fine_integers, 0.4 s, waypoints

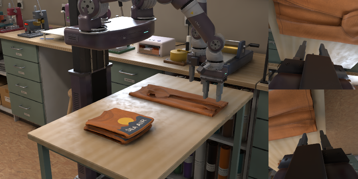R 546 -34 82, 0 0 -100, 100 -3 0, 45. L 412 112 88, 0 0 -100, -100 3 0, 47. Base. Camera 1009 -1225 578, -55 76 -35, 82 58 -1
54590,-3372,8226,22491,21933,60,4525,41158,11227,8795,21874,-22536,34,4705,0,0,0

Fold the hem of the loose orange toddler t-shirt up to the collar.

54571,-3125,4951,22770,22372,-589,4525,53302,9396,5274,21730,-22223,-520,4705,-3,1,-3
